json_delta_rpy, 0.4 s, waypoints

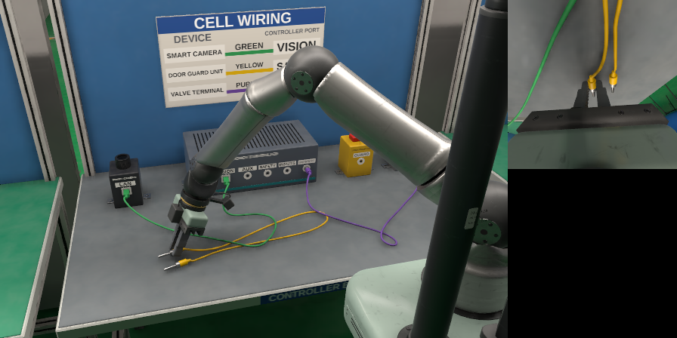R 415 515 823, -10 41 -91, -97 -23 0, 14. Base. Camera -516 529 1558, 85 -19 -49, -23 -97 -1

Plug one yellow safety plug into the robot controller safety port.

{"arm": {"position": {"x": 16.4, "y": -32.3, "z": 44.2}, "rotation": {"roll": 0.1, "pitch": -0.1, "yaw": -10.3}, "grip": 0.00}, "base": {"forward": 0.0, "left": 0.1, "turn_left": 0.0}}
